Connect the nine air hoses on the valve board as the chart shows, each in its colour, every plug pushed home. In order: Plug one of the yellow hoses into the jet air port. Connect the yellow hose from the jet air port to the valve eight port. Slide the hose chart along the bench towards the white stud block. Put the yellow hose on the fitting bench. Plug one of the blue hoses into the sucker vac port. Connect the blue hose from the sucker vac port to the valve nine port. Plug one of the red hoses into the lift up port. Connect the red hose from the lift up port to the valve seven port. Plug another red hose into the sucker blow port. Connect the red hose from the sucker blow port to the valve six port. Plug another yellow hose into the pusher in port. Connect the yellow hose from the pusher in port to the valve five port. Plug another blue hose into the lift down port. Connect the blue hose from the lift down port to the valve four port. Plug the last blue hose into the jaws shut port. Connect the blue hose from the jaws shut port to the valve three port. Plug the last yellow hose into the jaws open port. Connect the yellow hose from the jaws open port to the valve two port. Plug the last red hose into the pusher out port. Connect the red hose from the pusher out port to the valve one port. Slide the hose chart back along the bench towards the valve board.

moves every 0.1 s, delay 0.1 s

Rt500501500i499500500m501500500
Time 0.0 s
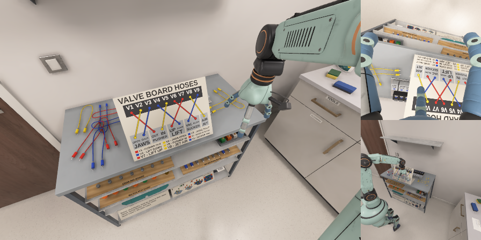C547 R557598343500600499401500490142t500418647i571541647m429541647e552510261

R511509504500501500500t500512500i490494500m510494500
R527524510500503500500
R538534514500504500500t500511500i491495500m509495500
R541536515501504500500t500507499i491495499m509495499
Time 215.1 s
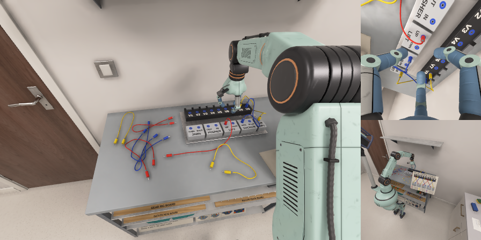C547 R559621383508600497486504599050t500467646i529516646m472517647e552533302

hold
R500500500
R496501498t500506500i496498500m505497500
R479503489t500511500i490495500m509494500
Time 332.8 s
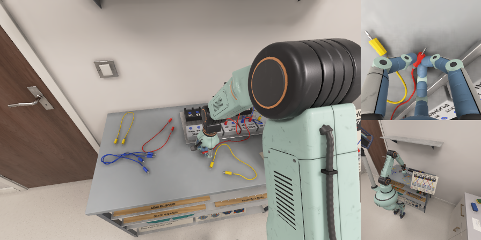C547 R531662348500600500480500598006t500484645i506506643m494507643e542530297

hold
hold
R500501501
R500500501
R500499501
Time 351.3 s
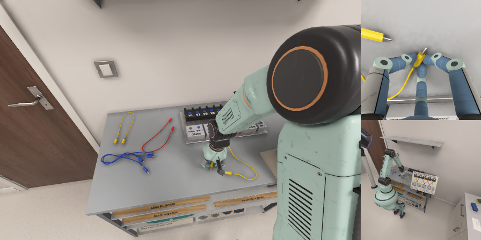C547 R535662331501600500410500544008t500484646i507507644m492507644e543523289

Rm512490491
hold
hold
R499496500
R499486500500502501500
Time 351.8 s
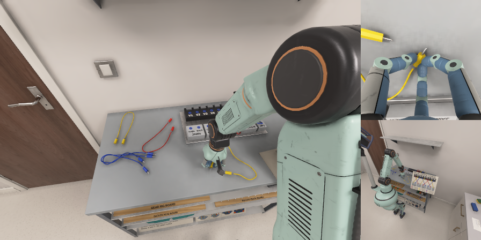C547 R535662331501600500410501544006t500485646i506506643m494507643e543523289

R499470503501511501500
R498458507502521500500
R494458518502525500500
R489466530502526501500
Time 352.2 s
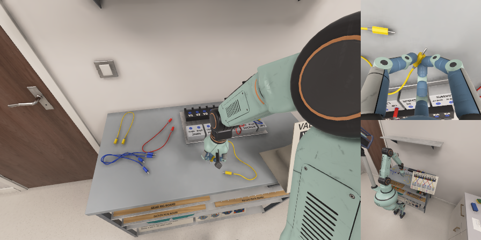C547 R535648334500600502421499561006t500485646i506506643m494507643e545518280

R486478541503527501500
R485488547503527501500
R485498548503527502500
R485507546503527502500
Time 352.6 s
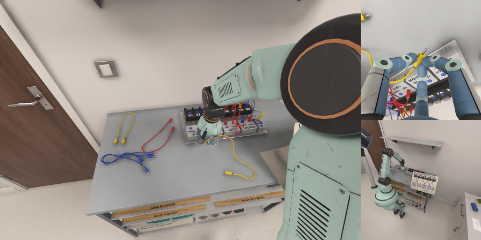C547 R529640352501600506451495587006t500485646i506506643m494507643e544519282

R488521540504526502500
R491530531504524502500
R495522517503515502500
R499509505502506501500
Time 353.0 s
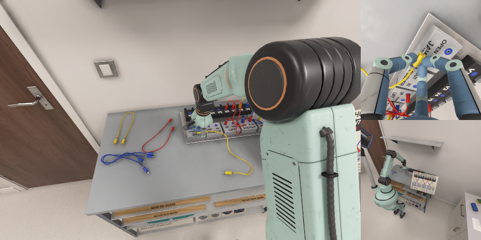C547 R524649367502600509486491599006t500485646i506506643m494507643e540529295

R501501500501501500500
hold
hold
R499502500500499500500
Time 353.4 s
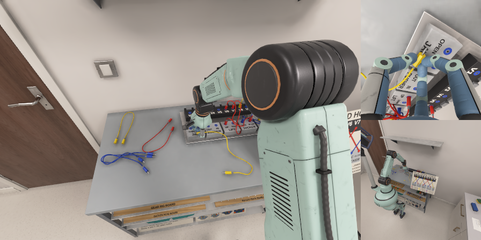C547 R524649368502599510488490599006t500485646i506506643m494507643e539530297

R498504501t500511495i493493495m507493495
R498503501500499499500t500503498i503499500m497498500
R499501500501499501500t500497500i510503503m490502503
R501501498506498509500t500497500i511503503m489503503
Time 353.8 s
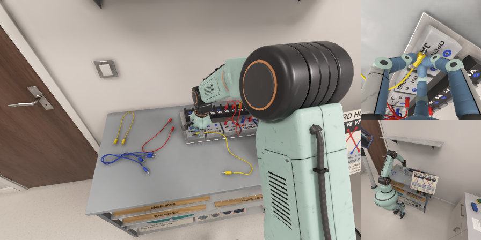C547 R524650368502599510487490599008t500484646i507507643m493507644e539531297

R502500497512497517500t500497501i512503504m489503504
R504500497513496519500i509502503m492502503
R505500498511496516500i502501501m496501501
R504501499509496513500t500501500i499500500m499500501
